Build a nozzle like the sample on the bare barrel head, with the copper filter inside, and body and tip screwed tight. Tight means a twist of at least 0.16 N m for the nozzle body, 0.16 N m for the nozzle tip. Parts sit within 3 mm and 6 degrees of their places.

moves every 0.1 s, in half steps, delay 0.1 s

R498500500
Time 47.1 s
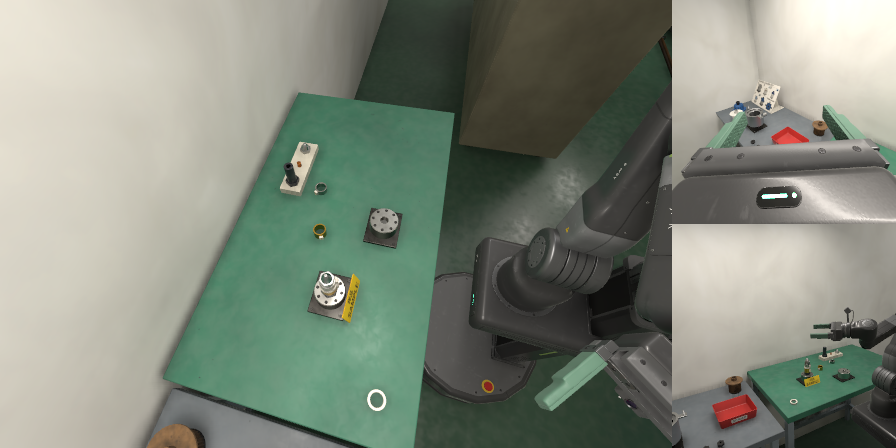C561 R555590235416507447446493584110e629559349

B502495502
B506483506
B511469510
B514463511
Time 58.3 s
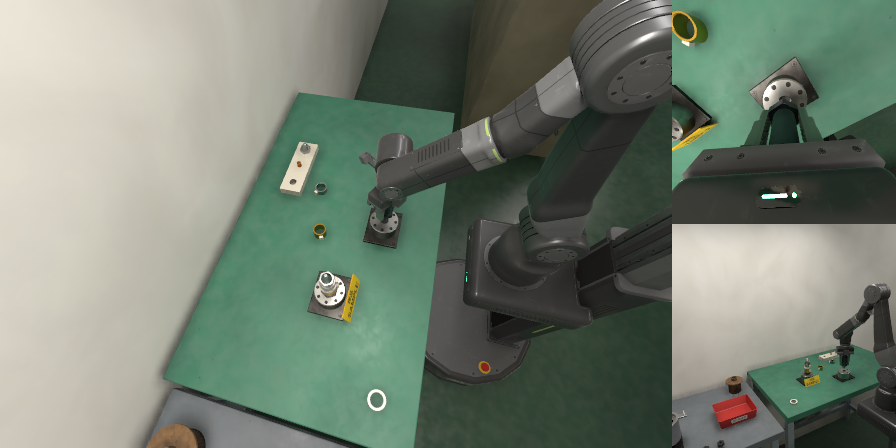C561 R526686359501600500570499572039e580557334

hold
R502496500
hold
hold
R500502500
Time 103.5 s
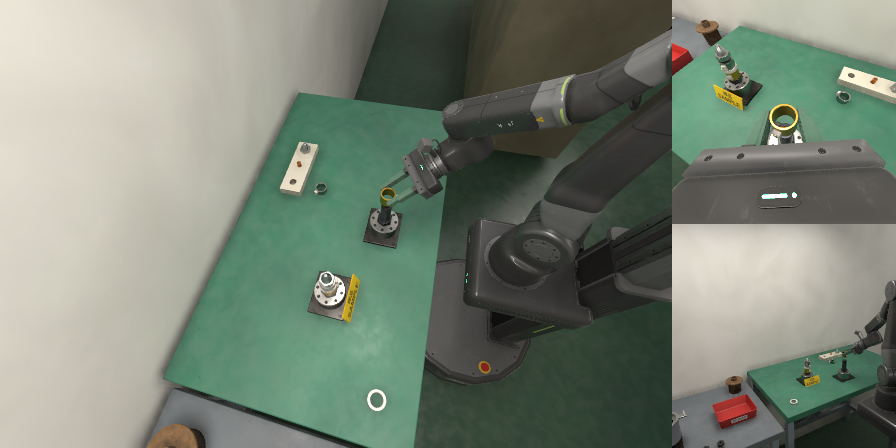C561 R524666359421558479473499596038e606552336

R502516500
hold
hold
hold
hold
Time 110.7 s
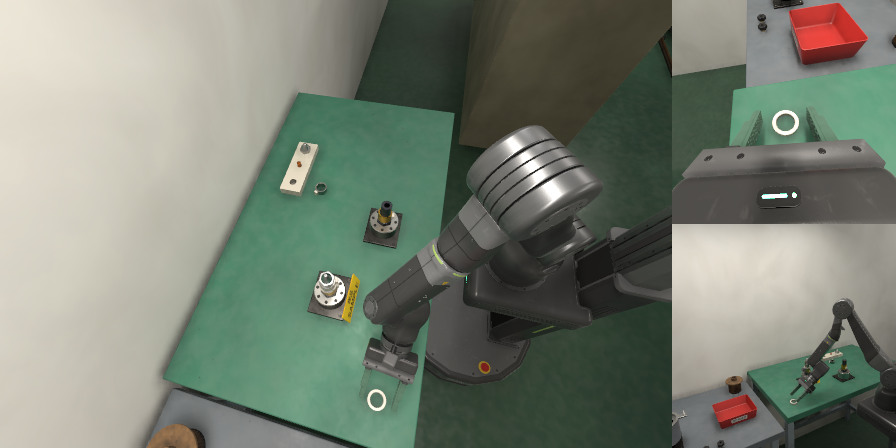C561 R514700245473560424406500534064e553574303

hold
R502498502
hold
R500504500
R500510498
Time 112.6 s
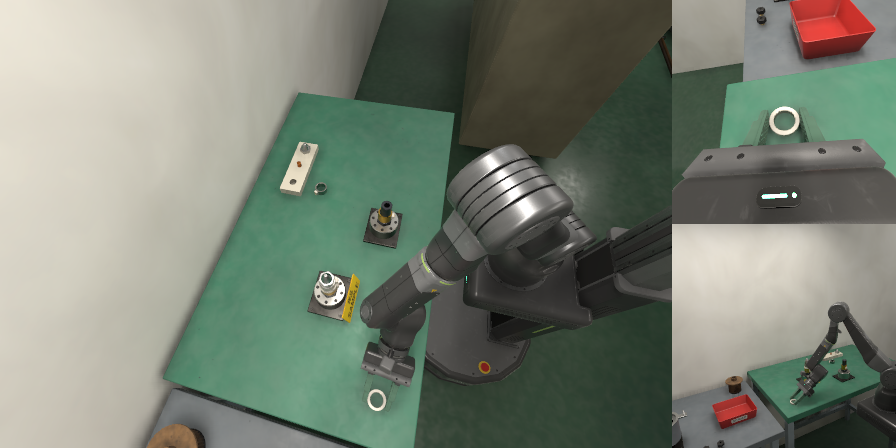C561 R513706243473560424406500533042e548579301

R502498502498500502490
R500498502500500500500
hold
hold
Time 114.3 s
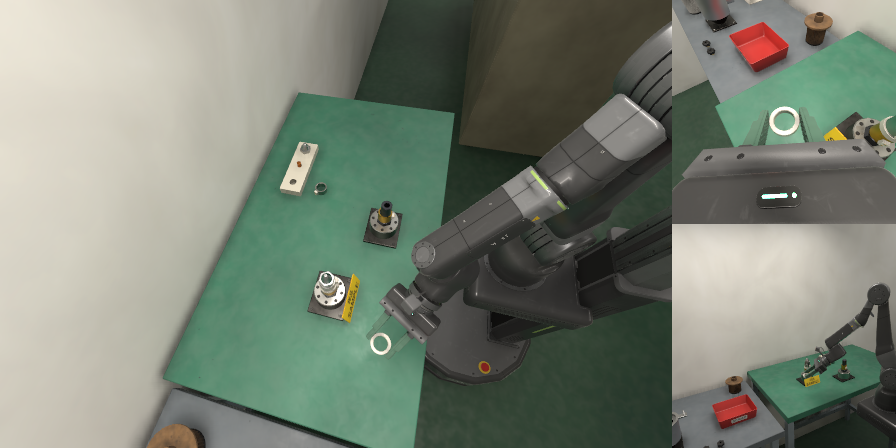C561 R515672278437562453438496578042e596553323

R509470638500562498500
R509476638498564498500
R510482640498566500500
R512484642498566502500
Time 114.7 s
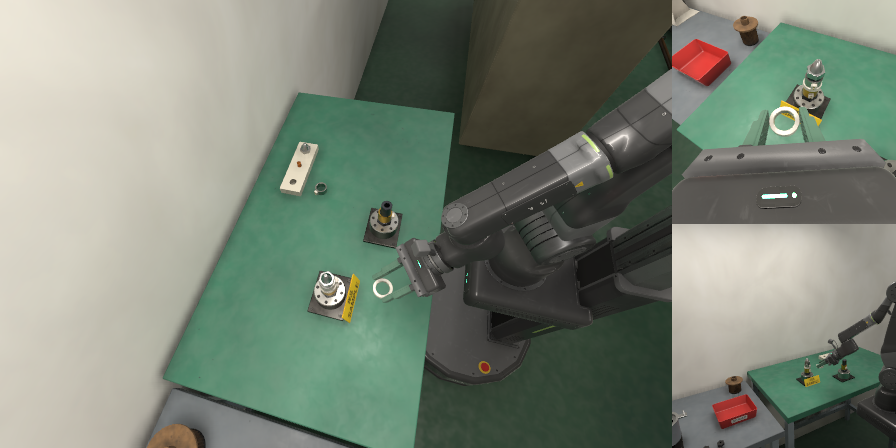C561 R517666307423562485480498598042e613551329

R514486644497568505500
R514488644497570507500
R516490641499570506500
R517496637499566506500
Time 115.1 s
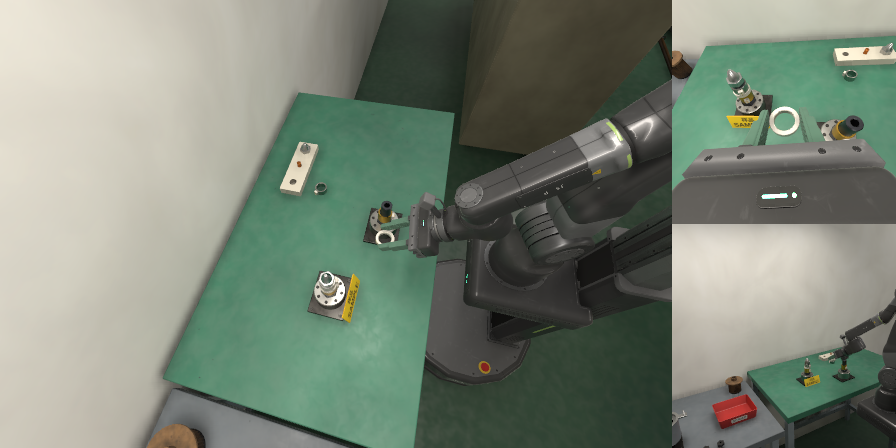C561 R520663338423559522529501596042e620552330

R518504629501562506500
R514518603502548500500
R511530573501534494500
R507534539501518494500
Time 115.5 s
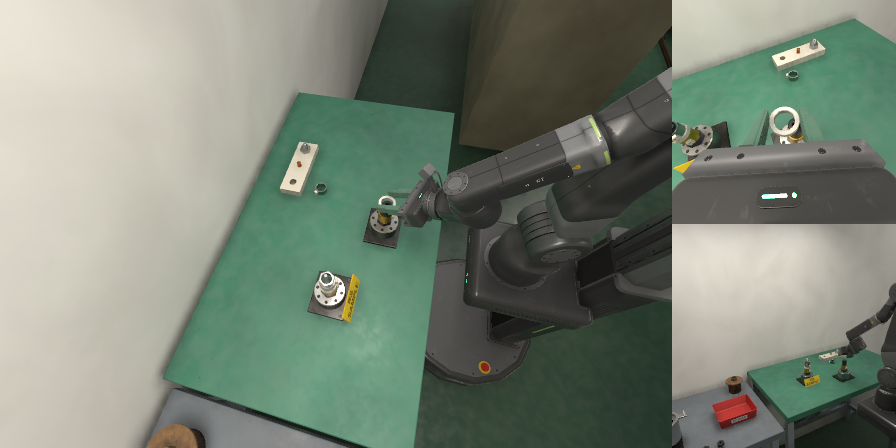C561 R523667360435559548560502580042e611551330

R502530514501506496500
R500516500
hold
hold
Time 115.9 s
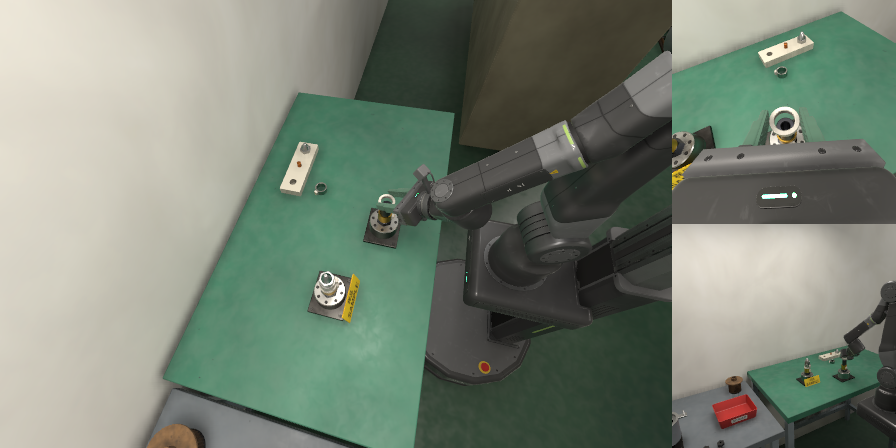C561 R523670361437559550562500578042e605552330

hold
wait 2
R500502500
hold
hold
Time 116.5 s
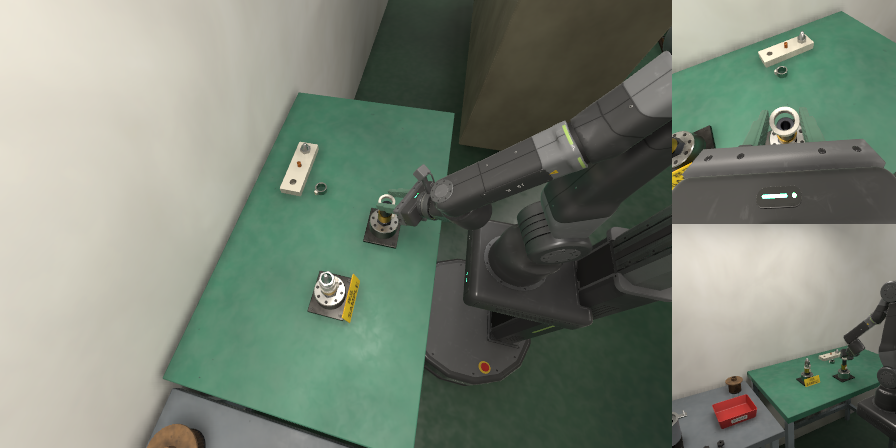C561 R523671361437560550562500578042e604552330

hold
R502508498
R502516498
R502518500
R500520500
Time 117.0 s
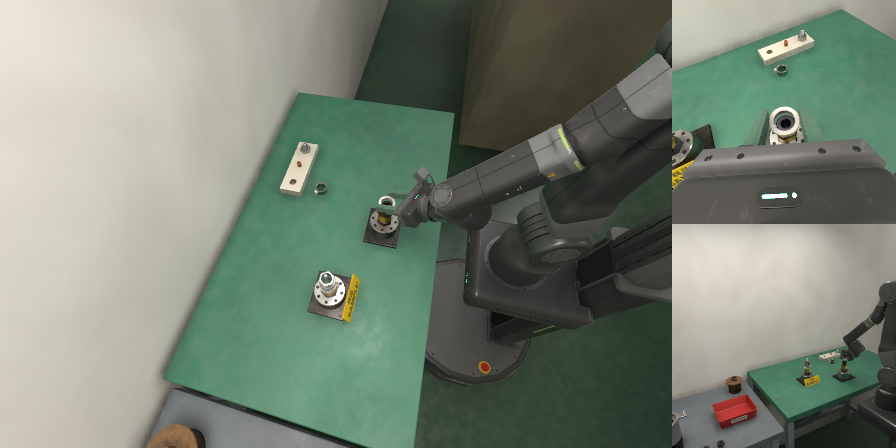C561 R524673361437560550562500578042e600552329

R500532500
R500542500
R500536500
R500522498
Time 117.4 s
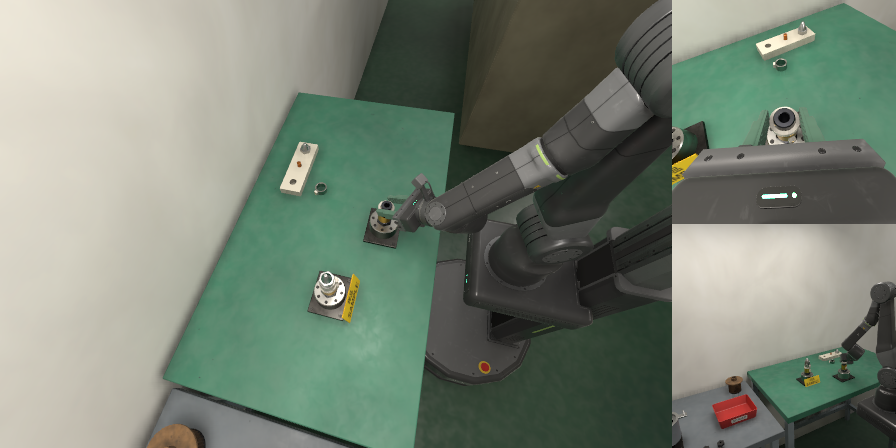C561 R524680361437560550562500578042e587555328

R500510498
hold
hold
R500504500500500498516
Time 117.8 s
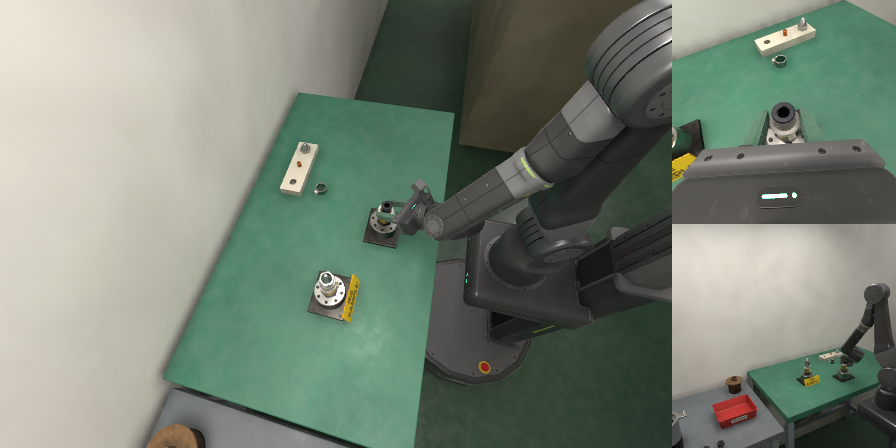C561 R524682361437559550562500578042e584556327

hold
hold
hold
hold
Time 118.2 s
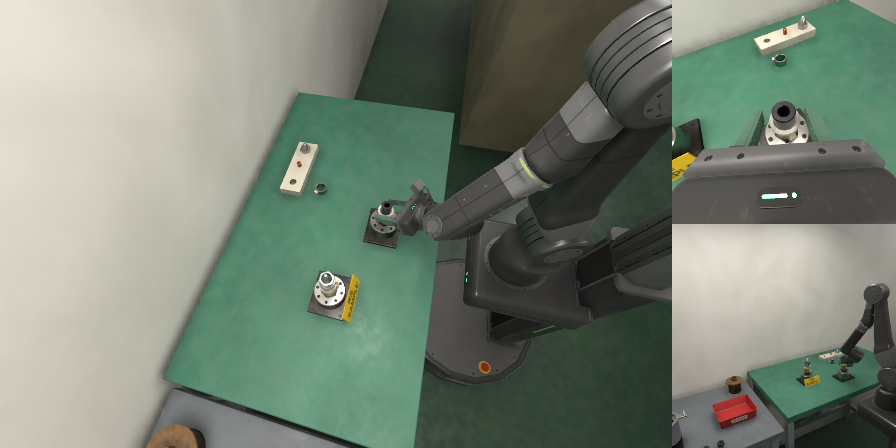C561 R524682361437560550562500578058e584556327

hold
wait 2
R502498502
hold
hold
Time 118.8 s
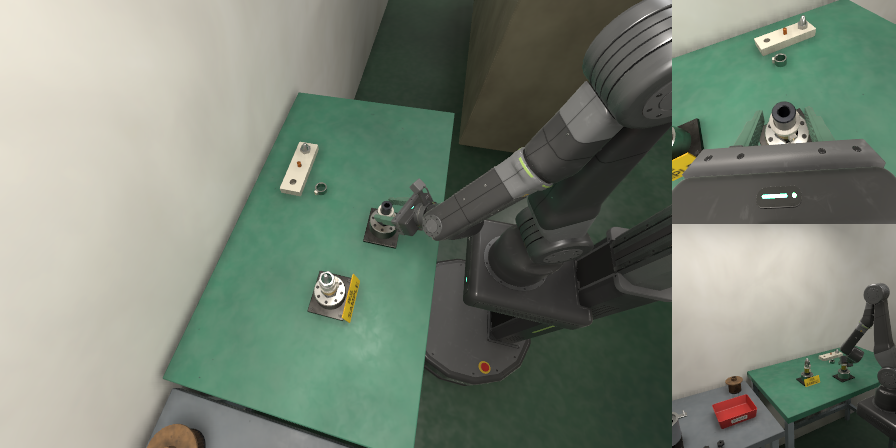C561 R524682361437560550562500578058e584556328

hold
R500488500
R500472500
R496450503499502504500
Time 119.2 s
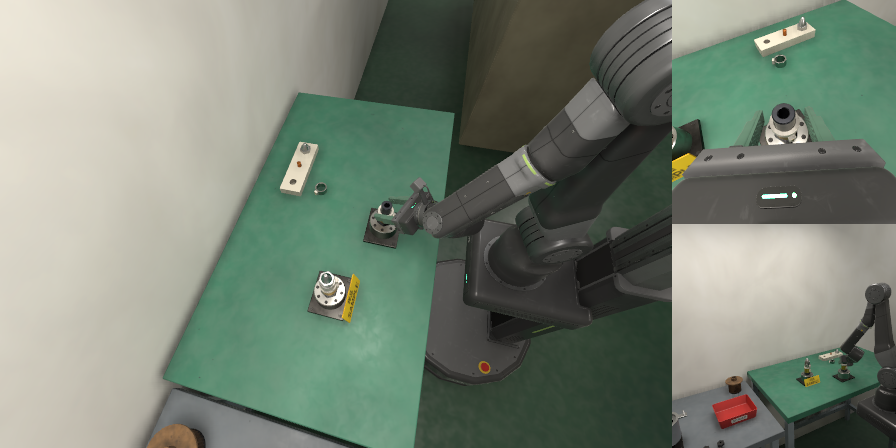C561 R524679361438560550562500578058e589554328

R490438510499506508500
R468448526502516510500
R446468542504528510500
R433488548505536507500
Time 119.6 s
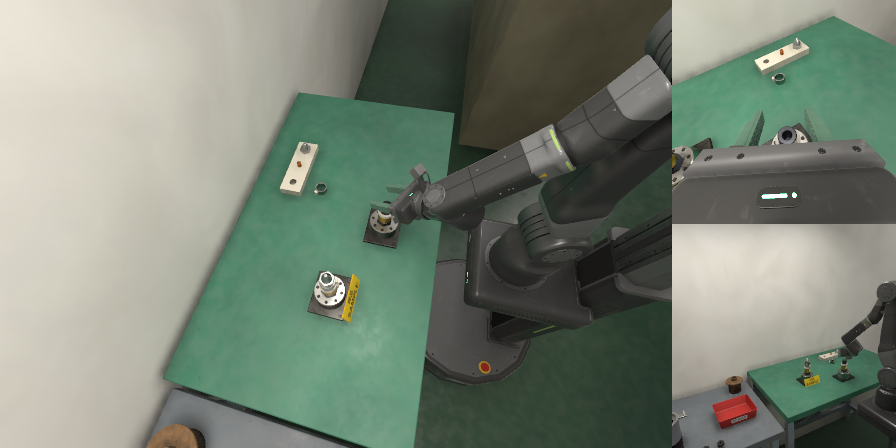C561 R517669366440555558571503570058e596553330

R431500550505538505500
R433506550505538503500
R438510551503538504500
R439514549503538504500
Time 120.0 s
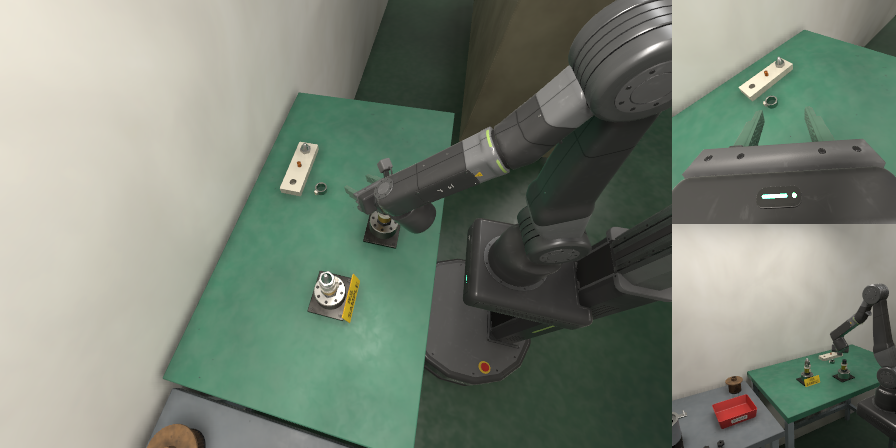C561 R502670377458552574588504547058e576558332

R439516547501538504500
R439520547500538502500
R441524547498538502500
R444532542496538503500
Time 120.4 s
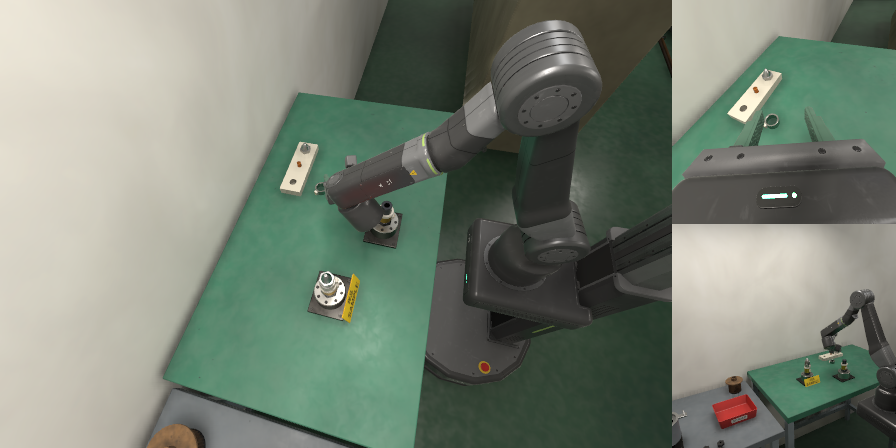C561 R489675387480552583598505520058e557568336

R448540539496538501500
R453552534496538499500
R462562529493536497500
R477566520493528493500
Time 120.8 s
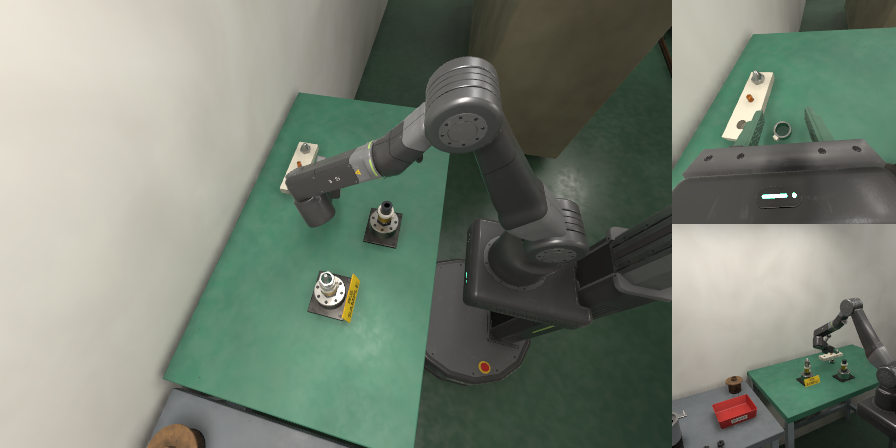C561 R478686395505555583599504491058e539583342

R490564510495520493500
R497550505497510494500
R500532502
R502514500
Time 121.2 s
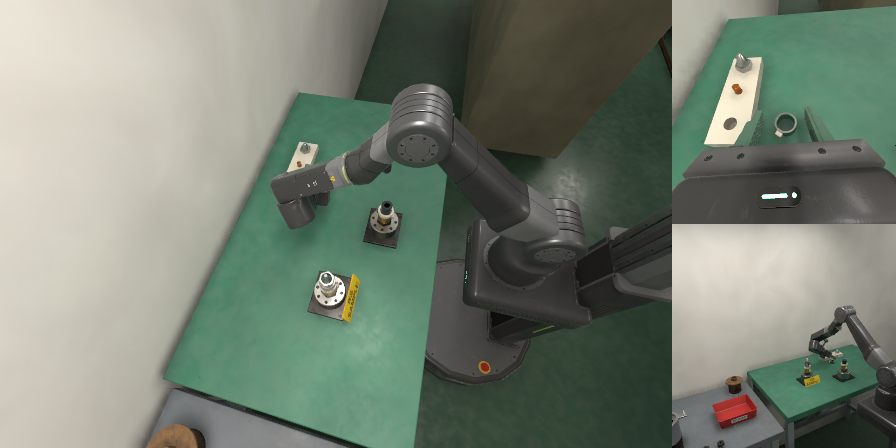C561 R477697396516557581598500481058e530593345

hold
hold
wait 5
R502498498
hold
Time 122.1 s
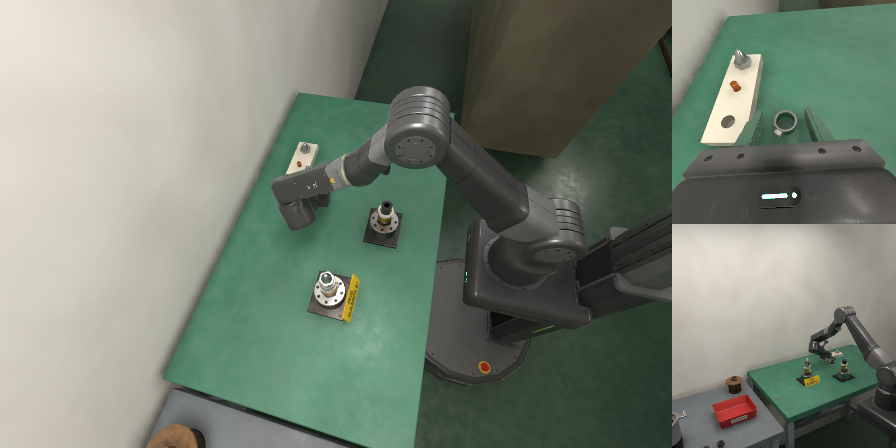C561 R477698396515557581598500482058e530593345

hold
hold
R505506503
R505514507
R504524511
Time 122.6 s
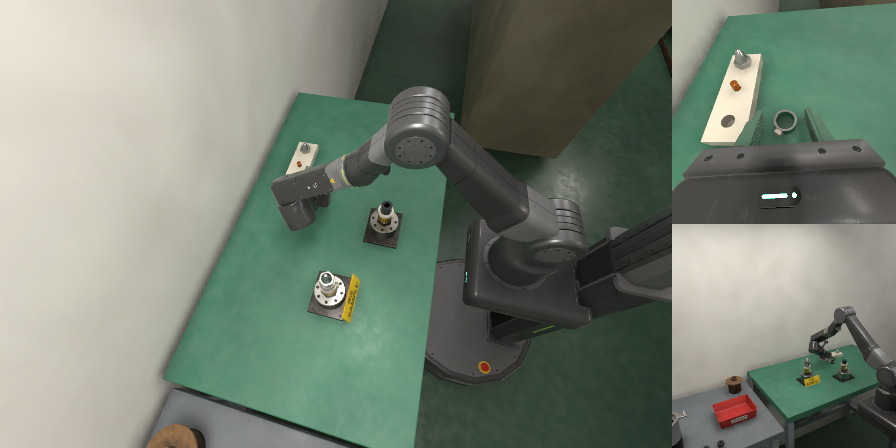C561 R477699396515557581598500482058e530594346

R504528513498500502500
R503526508
R502518502
R502508500
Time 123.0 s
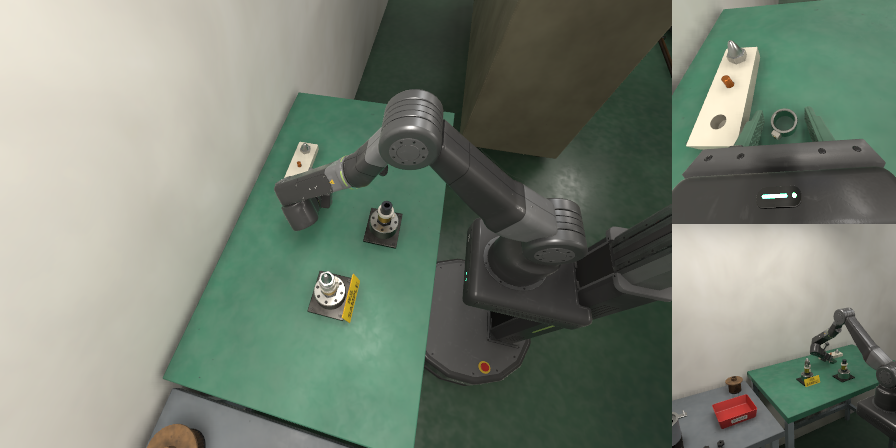C561 R477704399515557580598500482058e528597347

R502502500
hold
R502498500500500500460
R502498500500500500460
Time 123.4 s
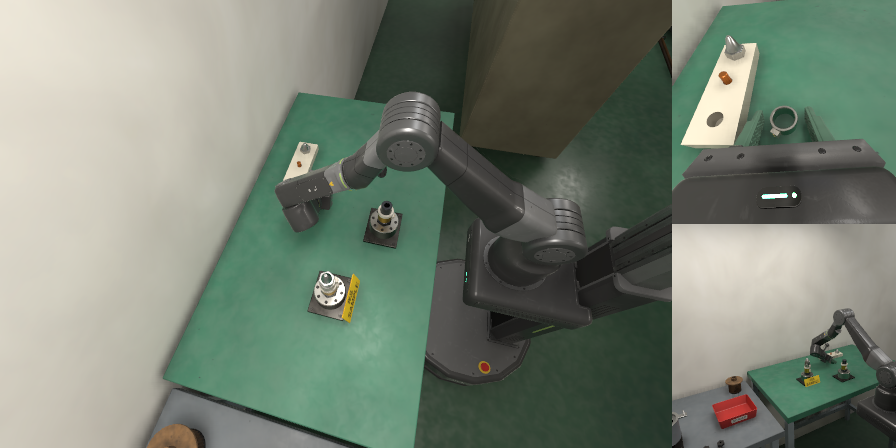C561 R477705399515557580598500482058e528597347

R502498500500500500460
R502498500500500500460
R502498500500500500490
R502498500500500500490
R502498500500500500490
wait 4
R502488500
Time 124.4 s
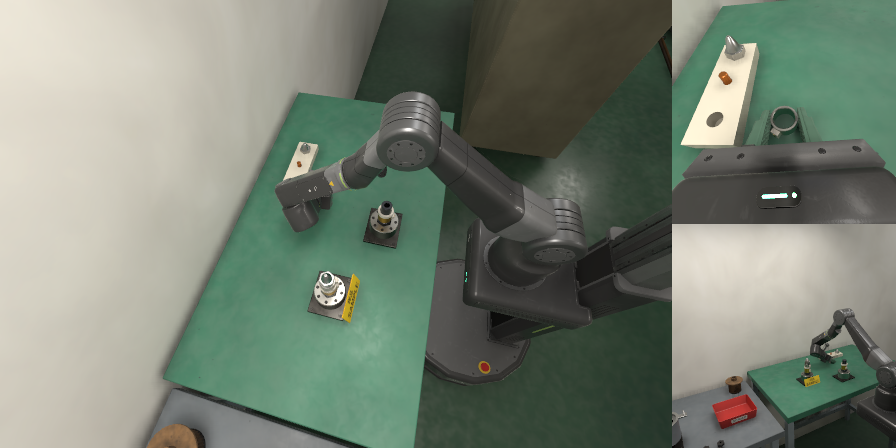C561 R477705399515557580598500482037e528597347

R502474500500498502500
R500456498499484504500
R499440496496466503500
R501428494494448503500
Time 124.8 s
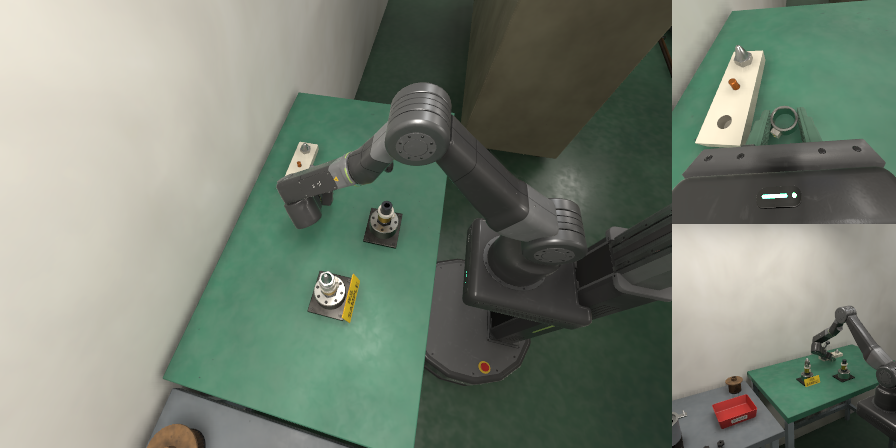C561 R477697398504559581600501494037e534589346

R506422489494434501500
R515420479496428501500
R524424472496428501500
R534430464498426500500
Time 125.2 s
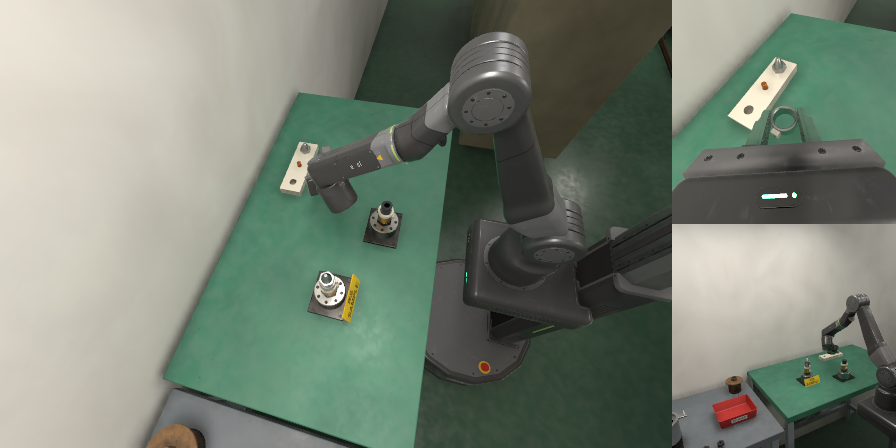C561 R480680394464561570590503544037e557569344

R546436458502426500500
R556446450504426499500
R564456444504426499500
R571464441504426501500
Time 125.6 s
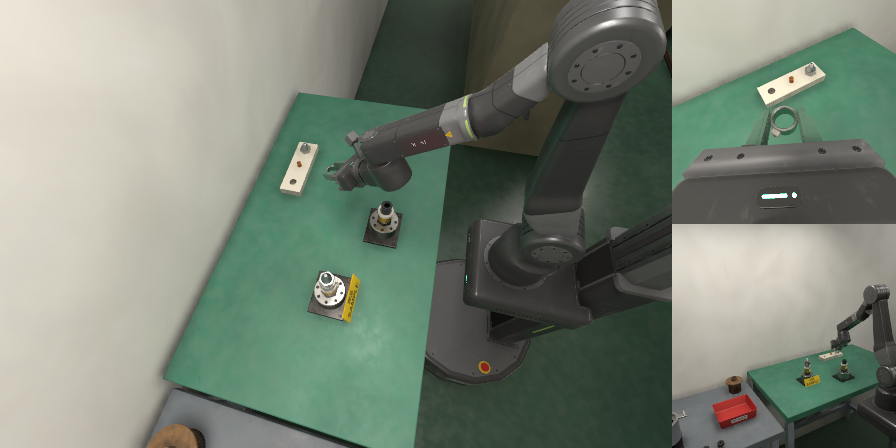C561 R491668384432560542553500585037e584557341

R579470438506428501500
R584476433507428503500
R586482431507428505500
R586490435505430505500
